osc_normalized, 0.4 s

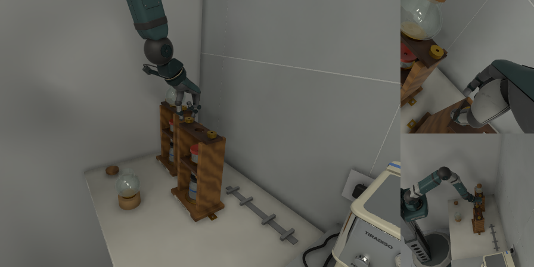R 608 -10 294, 0 0 -100, 100 -5 0, 19, tips 17 23 124, 15 70 125, 6 43 74. Base. Camera 152 -530 540, 64 65 -41, 72 -69 4

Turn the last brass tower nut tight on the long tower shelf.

[-0.130, -0.099, -0.002, -0.002, 0.001, -0.050, 0.62, -0.022, -0.016, 0.007, 0.000, 0.000, 0.000, 0.000, 0.000, 0.000, 0.000, 0.000, 0.000]
